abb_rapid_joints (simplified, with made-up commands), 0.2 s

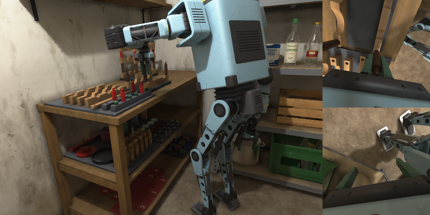R joints -5 15 -39 38 -156 5 -144, -26 -262 396, 6 14 -99, 30 94 15, 110. L joints 84 71 -74 131 81 -91 -3, 348 310 970, 0 0 -100, -88 -47 0, 21. Torso joints 481. Base. Camera -788 950 1172, 79 -52 -32, -56 -83 -4
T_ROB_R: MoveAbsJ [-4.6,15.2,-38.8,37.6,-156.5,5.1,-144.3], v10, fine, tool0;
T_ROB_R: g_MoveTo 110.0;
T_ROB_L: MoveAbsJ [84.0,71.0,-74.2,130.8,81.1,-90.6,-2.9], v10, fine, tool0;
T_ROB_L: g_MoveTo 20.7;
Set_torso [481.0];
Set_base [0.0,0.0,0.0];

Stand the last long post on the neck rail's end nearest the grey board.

T_ROB_L: MoveAbsJ [83.3,70.7,-74.6,130.3,80.5,-90.3,-3.1], v40, fine, tool0;
T_ROB_L: g_MoveTo 0.7;
